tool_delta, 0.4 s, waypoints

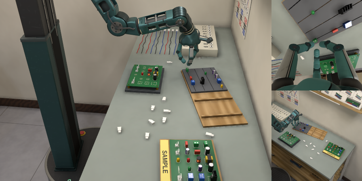R 224 639 1217, -1 100 0, -82 -1 -57, 18, tips 0 -17 153, 15 9 153, -15 9 152. Base. Camera 715, -2 55 84, 100 4 0

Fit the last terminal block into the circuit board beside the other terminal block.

R501498542501500502500i500500499m500500499 B500500500
